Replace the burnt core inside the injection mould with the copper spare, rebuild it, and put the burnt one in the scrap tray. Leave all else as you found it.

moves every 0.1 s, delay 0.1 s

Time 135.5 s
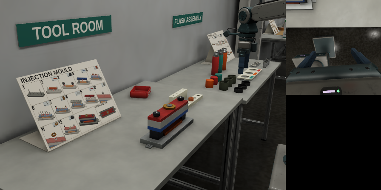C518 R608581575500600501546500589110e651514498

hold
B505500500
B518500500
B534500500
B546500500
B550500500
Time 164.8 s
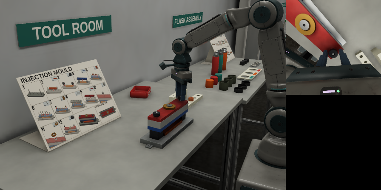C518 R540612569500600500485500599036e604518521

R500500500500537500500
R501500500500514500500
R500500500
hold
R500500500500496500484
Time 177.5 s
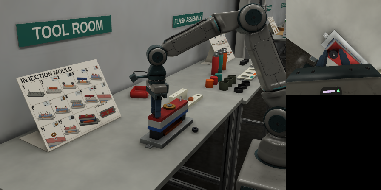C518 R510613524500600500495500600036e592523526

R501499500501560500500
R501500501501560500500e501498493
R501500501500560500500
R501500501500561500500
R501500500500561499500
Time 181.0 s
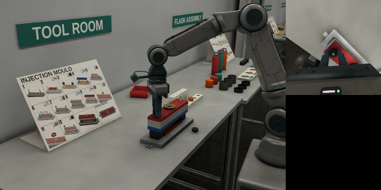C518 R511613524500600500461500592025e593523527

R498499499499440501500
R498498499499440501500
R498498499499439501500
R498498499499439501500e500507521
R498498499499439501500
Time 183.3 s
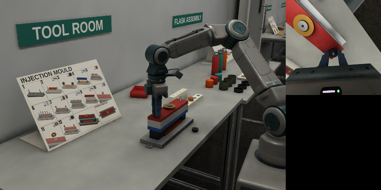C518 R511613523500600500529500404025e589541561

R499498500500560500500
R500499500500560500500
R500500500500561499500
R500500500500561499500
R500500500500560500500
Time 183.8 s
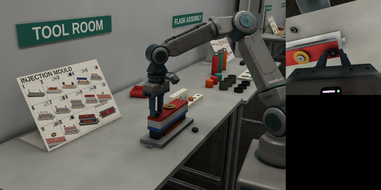C518 R511612523500600500422500438036e592530545

R501500500500560500500e503489479
R501500500500560499500
R500500500500560499500
R500500500501561499500
R500500500501561499500
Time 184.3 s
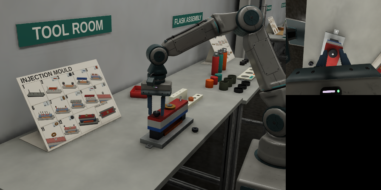C518 R511612523500600500405500530036e593525536

R500500500500560499500
R500500500500560500500
R501500500501560500500e501497489
R500500500500561499500
R500500501500561499500
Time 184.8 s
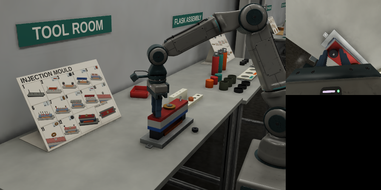C518 R511612523500600500483500599036e593523528

R500500500500560500500
R501500499501560500500
R501500500500561499500
R500500500500561499500
R500500501500560500500
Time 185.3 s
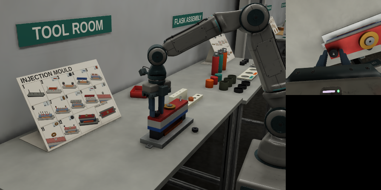C518 R511612524500600500580500559036e593522522

R500500500501560500500
R500500500501560499500
R500500500500561499500e499500496
R500500501500561500500
R501500501501561500500
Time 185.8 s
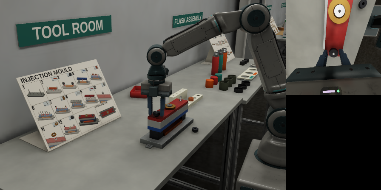C518 R511612524500600500590500456036e592521518

R500500499501560500500
R500500500500560500500
R500500501500556500500
R500500500500536500500
R500500500501514500500
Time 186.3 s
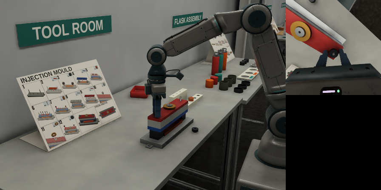C518 R511612524500600500508500400036e592521515

hold
R500499500500500500500
R500500500500496500486
R500500500500476500500
R500500500500453500500
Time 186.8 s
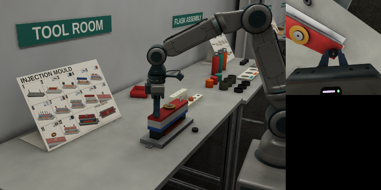C518 R511612524500600500516500401026e592521514

R500500500499442500500
R500500500499440500496
R500500500499439500500e501501511
R500500500499439500500
R499500500499439500500
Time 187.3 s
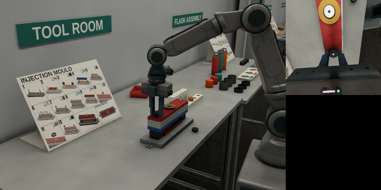C518 R511612524500600500590500457025e592521517

R499500500499439500500
R499500500499440501500
R499500500499440501500
R499499500499439501500
R499499500499439501500
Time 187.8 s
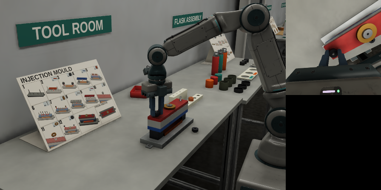C518 R511612524500600500580500560025e593522521

R499499500500439501500
R499499500500439501500e500502513
R499499500499440501500
R499499500499440501500
R499499499499439501500
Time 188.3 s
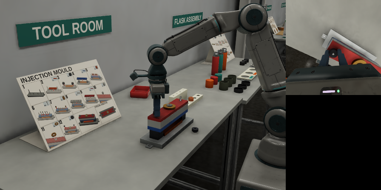C518 R511612524500600500483500599025e593523527

R499499499499439501500
R499499499499439501500
R499499499499440501500
R499499499499440501500e500507520
R499499499499439501500
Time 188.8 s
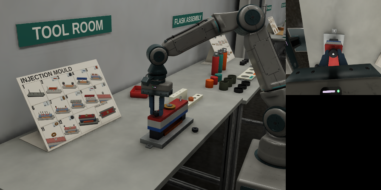C518 R511612524500600500405500530025e593524533

R499498499499439501500
R499498499499439501500
R499498499499439501500
R499498499499440501500
R499498500499440501500e497517528
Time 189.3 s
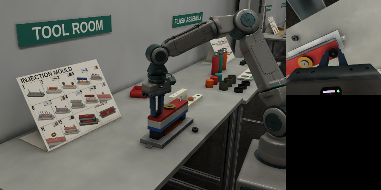C518 R511612524501600501438501421025e592530547

R499498500499439501500
R499498500499439501500
R498498500499444501500
R498498500499464501500
R498498500499486501500
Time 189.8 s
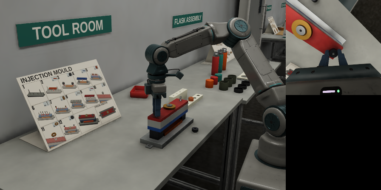C518 R511612523501600501526500404025e590538558

hold
hold
R500500500500500500500
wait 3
R499499500500525500514
R499498500500549500511
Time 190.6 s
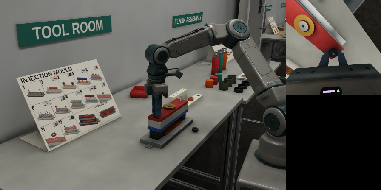C518 R511612523500600500532500405025e590540560

R499498499500560500500
R500500499500561500500
R500500500500561500500
R500500500500561499500
R500500500500560499500
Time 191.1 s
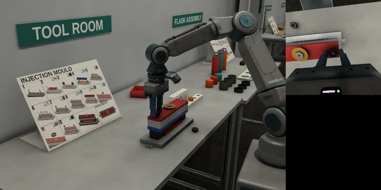C518 R511612523500600500438500422036e593530547

R500500500500560499500e501490479
R501500500501560499500
R500500500501561499500
R500500500500561500500
R500500500500560500500
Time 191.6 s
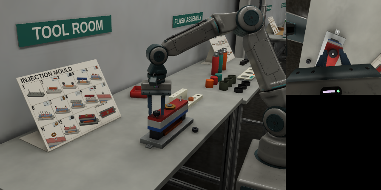C518 R511612523500600500402500520036e593525535

R501500501500560499500e500497487
R500500500500560499500
R500500500501561499500
R500500500501561499500
R500500500500560500500
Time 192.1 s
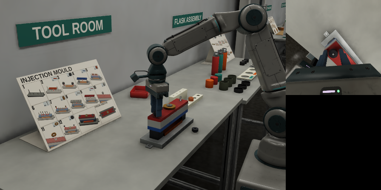C518 R511612524500600500473500596036e593523527

R500500500500560500500
R501500500500560499500
R500500500500561499500e499499494
R500500501501561500500
R500500500501560500500
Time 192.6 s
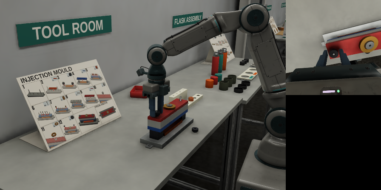C518 R511612524500600500573500568036e593522522

R500500500500560499500
R500500500500561499500
R501500500500561500500
R501500500501560500500
R501500500501560500500
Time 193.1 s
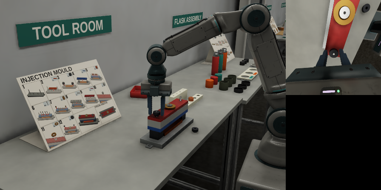C518 R511612524500600500594500466036e592521518

R500500501500560499500
R500499500500561500500e499500497
R500500500501557500500
R500500500501536500500
R500500500500514500500
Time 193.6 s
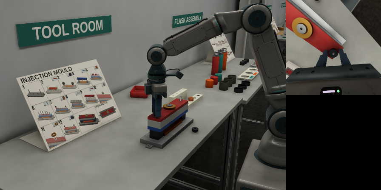C518 R511612524500600500515500401036e592521515

hold
hold
R500499500500475500484
R500499500500451500500
R500500500500440500500
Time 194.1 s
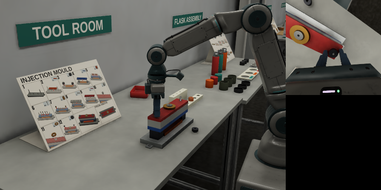C518 R511612524500600500514500401034e592521515

R500500500499440500500
R500499500499439500500
R500499500499439501494
R499499500499439501500
R499499500499440500500
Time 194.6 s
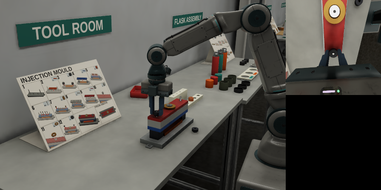C518 R511612524500600500594500467025e593521518

R499499500500440500500e501501511
R499498500499439501500
R499498500499439501500
R499498500499439501500
R499498500499439501500
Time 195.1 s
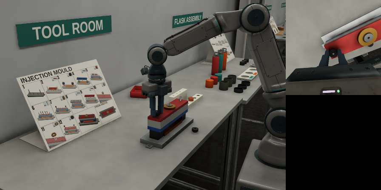C518 R511612524500600500572500569025e593522522

R498498500499440501500
R498497500499440501500
R498497500499439501500
R498497499499439501500
R498497499499439501500e502503515
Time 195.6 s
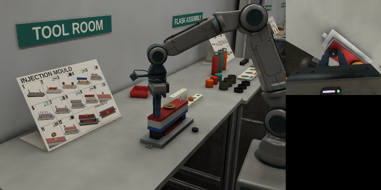C518 R511612524501600501461500592025e593523528

R498497499499439501500
R498496499498440501500
R498496499498440501500
R498496499498439501500
R498496499499439501500e501508521
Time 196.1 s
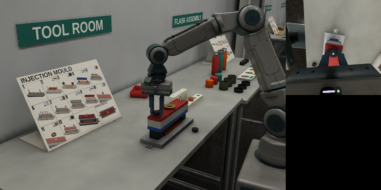C518 R511612524501600501402501519025e593525535

R498495499499439501500e500509523
R498495499499439501500e500511524
R499495499499440502500e499512525
R499495499499440502500e499514526
R499495499499439501500
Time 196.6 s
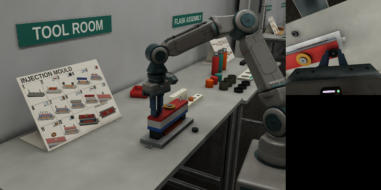C518 R511612524501600501438501421025e593530546

R499494499499439501500
R499494499499443501500e493526533
R499495500499464501500e493523527
R499500500499486500500e496513514
R499501500
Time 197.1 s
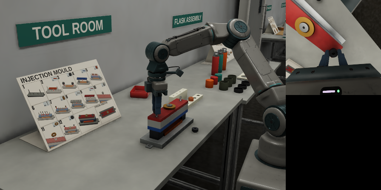C518 R511610523500600500530500404025e590541561

hold
R499499500
R499490500e500502503
R500480500500504501500e501503504
R501478500500522500500e506493495
